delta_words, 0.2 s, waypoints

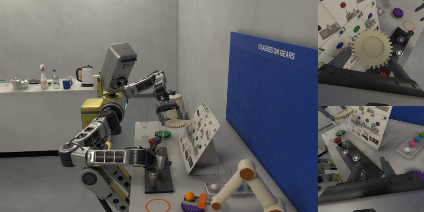R 6 617 1104, 45 50 74, 86 -1 -51, 52. L 62 570 1468, 32 77 -56, -87 1 -48, 107. Base. Camera 769, -1 31 95, 100 2 0

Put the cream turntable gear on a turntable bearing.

R right 0 L left 37 down 36 near 16 cw 2 close 10 B500500500
